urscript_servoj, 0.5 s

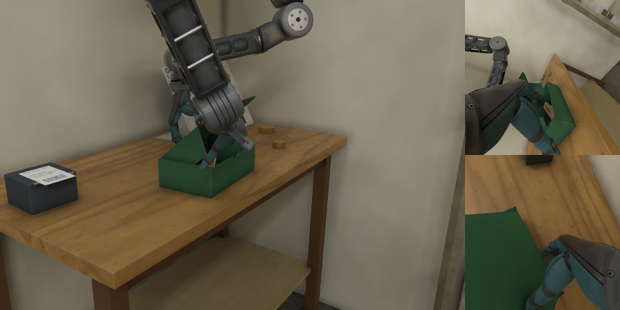R joints -22 12 -48 101 -7 -84 18, 94 -47 107, -58 -37 -73, 61 39 -69, 90, tips 15 -6 124, 21 99 125, 4 99 125, -13 100 122. L joints -62 40 -43 91 13 39 -68, -112 134 140, 55 -18 -82, -9 96 -27, 96, tips 15 13 123, 21 -105 124, 4 -106 126, -13 -107 122. Torso joints 736. Base. Camera -665 870 419, 55 -78 -30, -82 -57 1
servoj([-0.3760, 0.2095, -0.8448, 1.7657, -0.1155, -1.4701, 0.3138]) # right
rq_move(16) # right
set_thumb([0.015, -0.006, 0.124]) # right
set_index([0.021, 0.099, 0.125]) # right
set_middle([0.004, 0.099, 0.125]) # right
set_ring([-0.013, 0.100, 0.122]) # right
servoj([-1.0850, 0.6952, -0.7529, 1.5804, 0.2348, 0.6858, -1.1784]) # left
rq_move(0) # left
set_thumb([0.015, 0.013, 0.123]) # left
set_index([0.021, -0.105, 0.124]) # left
set_middle([0.004, -0.106, 0.126]) # left
set_ring([-0.013, -0.107, 0.122]) # left
set_torso([0.736])
set_base([0.000, 0.000, 0.0000])

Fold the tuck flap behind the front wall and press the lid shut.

servoj([-0.3792, 0.2131, -0.8452, 1.7668, -0.1177, -1.4643, 0.3160]) # right
rq_move(20) # right
set_thumb([0.016, -0.004, 0.125]) # right
set_index([0.020, 0.100, 0.125]) # right
set_ring([-0.013, 0.099, 0.122]) # right
servoj([-1.0615, 1.0052, -0.8485, 1.9903, 0.4609, 0.1267, -0.8282]) # left
set_thumb([0.015, 0.012, 0.123]) # left
set_index([0.021, -0.106, 0.124]) # left
set_ring([-0.013, -0.107, 0.121]) # left
set_base([0.000, 0.000, 0.0005])
